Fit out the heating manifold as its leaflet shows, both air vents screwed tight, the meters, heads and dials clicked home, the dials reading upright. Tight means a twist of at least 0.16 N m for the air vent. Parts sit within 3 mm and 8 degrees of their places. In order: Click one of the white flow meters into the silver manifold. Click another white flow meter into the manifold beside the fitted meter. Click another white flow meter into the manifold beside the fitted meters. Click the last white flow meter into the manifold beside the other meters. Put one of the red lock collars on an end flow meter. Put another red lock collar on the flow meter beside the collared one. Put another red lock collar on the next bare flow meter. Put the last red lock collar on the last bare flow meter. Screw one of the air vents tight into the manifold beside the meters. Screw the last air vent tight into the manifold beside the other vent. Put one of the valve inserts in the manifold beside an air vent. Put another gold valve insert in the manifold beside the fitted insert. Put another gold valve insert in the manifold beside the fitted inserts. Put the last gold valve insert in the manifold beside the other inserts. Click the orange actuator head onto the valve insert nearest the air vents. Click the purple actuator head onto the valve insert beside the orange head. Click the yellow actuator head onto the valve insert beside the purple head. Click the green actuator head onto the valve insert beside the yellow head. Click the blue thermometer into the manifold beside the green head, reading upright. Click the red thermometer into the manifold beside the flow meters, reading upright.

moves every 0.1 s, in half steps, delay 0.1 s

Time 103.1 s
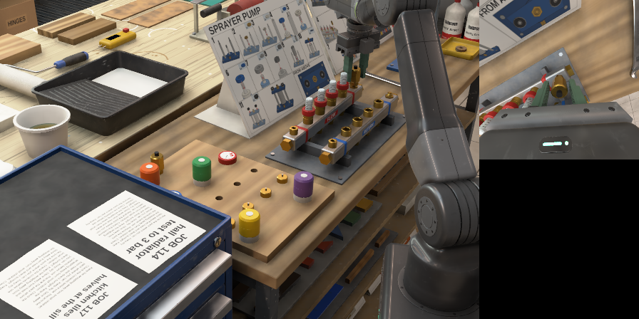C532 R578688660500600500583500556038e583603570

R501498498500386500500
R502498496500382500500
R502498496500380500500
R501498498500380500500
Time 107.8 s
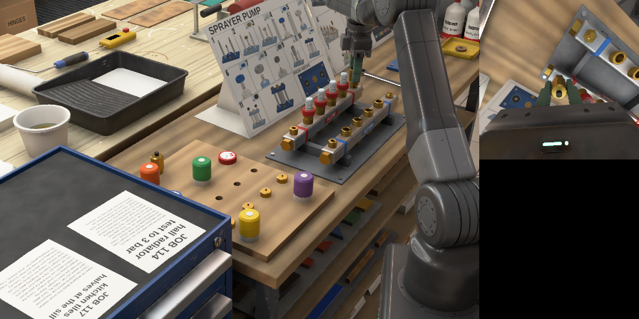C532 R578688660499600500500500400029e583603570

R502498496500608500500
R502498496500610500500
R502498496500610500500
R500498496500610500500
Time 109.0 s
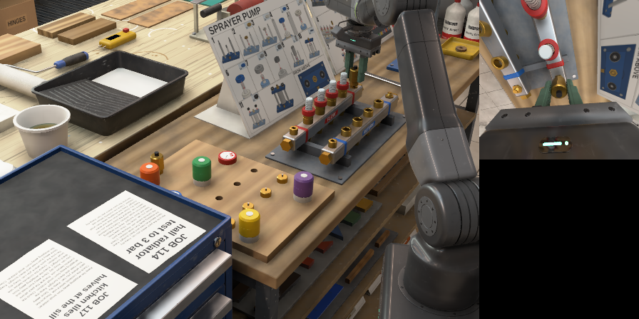C532 R578688660500600500436500576029e583603570

R500498496500610500500
R500498496500610500500
R499498497500610500500
R499498497500610500500
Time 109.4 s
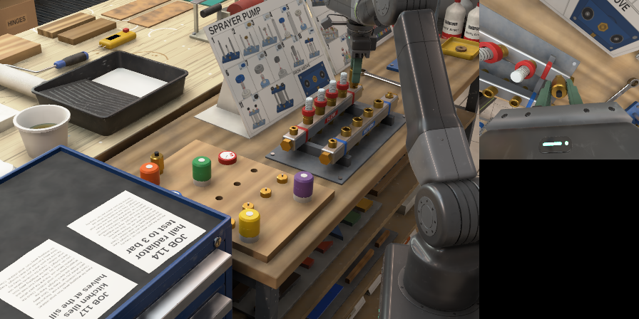C532 R578688660500600500512500599029e583603570

R499498497500610500500
R499498497500608500500
R499498497500588500500
R499498497500564500500
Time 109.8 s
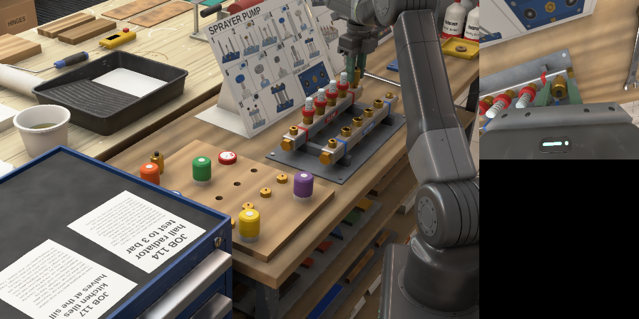C532 R578688660500600500579500561029e583603571

R499498497500534500500
hold
hold
R499498497500500500510
hold
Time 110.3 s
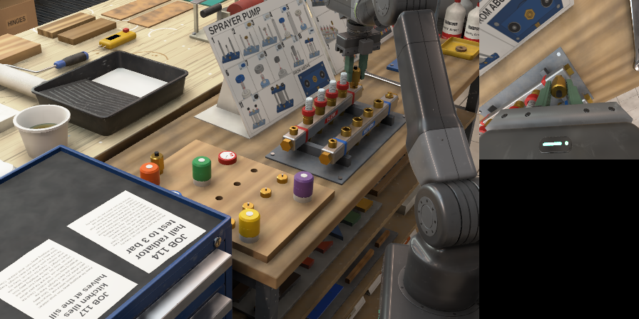C532 R578688660500600500590500543029e583603571

hold
hold
R501500498500496500500
R501500498500476500500
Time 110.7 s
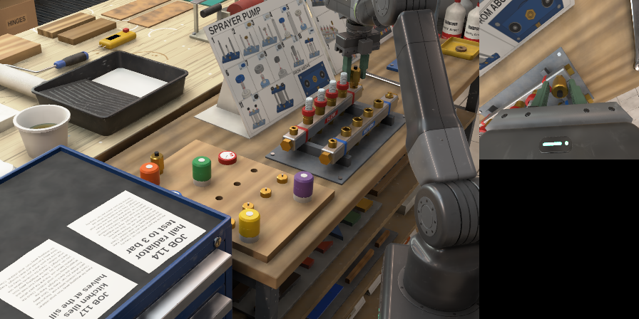C532 R578688660500600500590500543039e582603571

R501498498500450500500
R501498498500418500500
R501498498500394500500
R501498498500384500500
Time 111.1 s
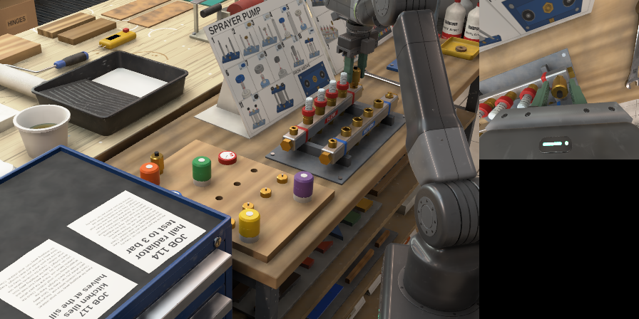C532 R578688660500600500569500572039e582603571

R502498496499380502500
R502498496499380502500
R501498498500382500500
R501498498502382501500
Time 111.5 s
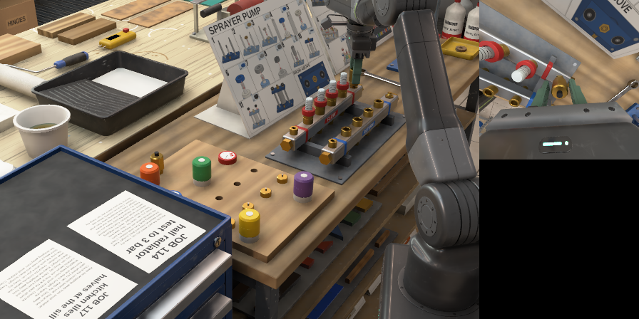C532 R578688659500600499489501599039e583603571

R501500498500380500500
R501498498500380500500
R499498497500382500500
R501498498500382500500
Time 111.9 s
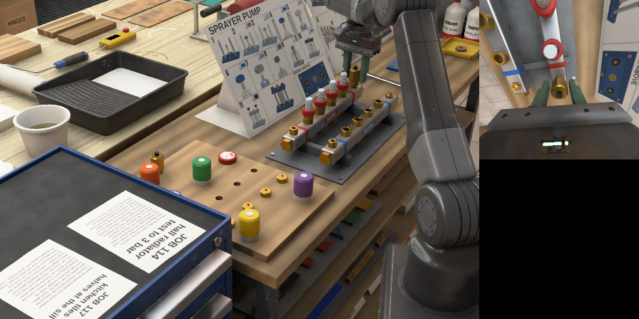C532 R578688660500600500416500554039e583603570

R501498498500382500500
R501498498500382500500
R501498498500380500500
R501498498500380500500
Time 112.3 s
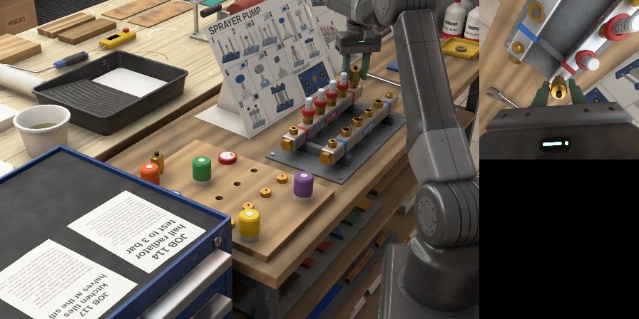C532 R578688660500600500405500470039e583603570

R501498498500382500500
R501498498500382500500
R501500498500380500500
R501500498500380500500
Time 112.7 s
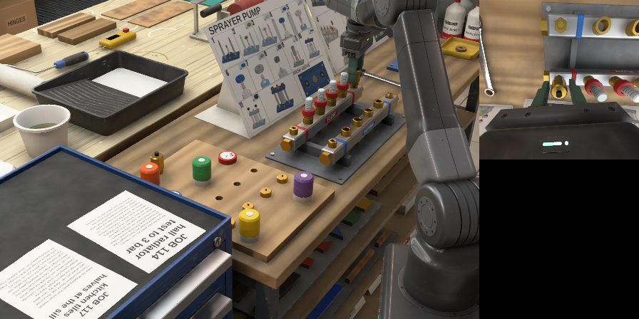C532 R578688660500600500463500407039e583603571

R499498497500382500500
R499498497502382501500
R502498496502382501500
R502498496500382500500
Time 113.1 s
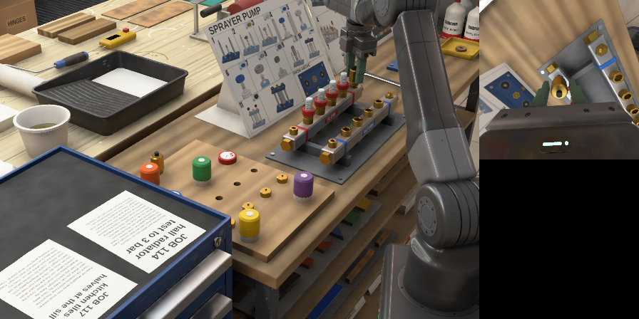C532 R578688660500600500549500413039e583603571

R501498498500384500500
R500498500500404500500
R501498498500432500484
R501498498500464500500
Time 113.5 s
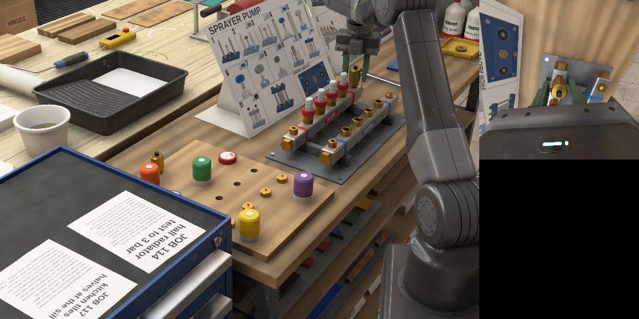C532 R578688660500600500597500476039e583603571

hold
hold
hold
hold
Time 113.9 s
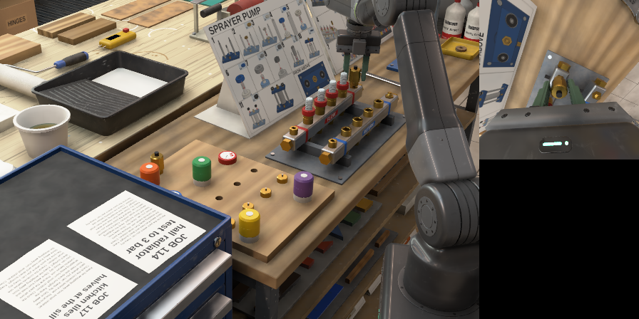C532 R578688660500600500600500492029e583603571

hold
R499500497500500500493
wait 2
R499500497500522500500
R499500497500548500500
R499500497500578500500
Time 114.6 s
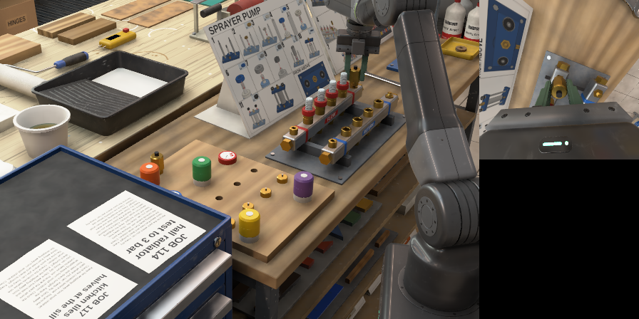C532 R578688660500600500598500480029e583604571

R499500497500598500500
R499500497500608500500
R499500497500610500500
R499500497500610500500
